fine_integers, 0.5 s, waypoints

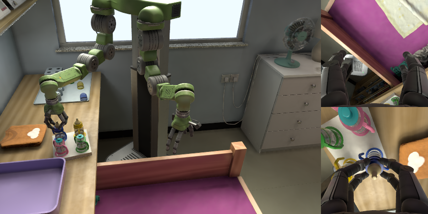R 548 -36 115, 1 0 -100, 67 -74 1, 20, tips 20 -16 144, 18 19 146, -18 21 146, -18 -22 146. L 252 569 194, 0 0 -100, 99 13 0, 126, tips 18 74 147, 18 -74 147, -18 -74 147, -18 74 147. Base. Camera 1008 1120 977, -62 -56 -54, -68 73 3
54828,-3642,11467,29281,11272,100,1965,1960,-1634,14438,1842,1931,14585,-1842,2126,14619,-1842,-2181,14631,25188,56911,19397,-20718,-23614,-15,12610,1842,7400,14658,1842,-7407,14654,-1842,-7406,14654,-1842,7408,14654,0,0,0

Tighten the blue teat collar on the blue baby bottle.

54395,-3691,9718,31089,4583,1,444,1845,942,13051,1842,-2168,12035,-1842,-2174,12020,-1842,2124,12005,25242,56923,19379,-20711,-23601,-9,12610,1842,7400,14657,1842,-7406,14654,-1842,-7406,14654,-1842,7408,14653,-7,3,2
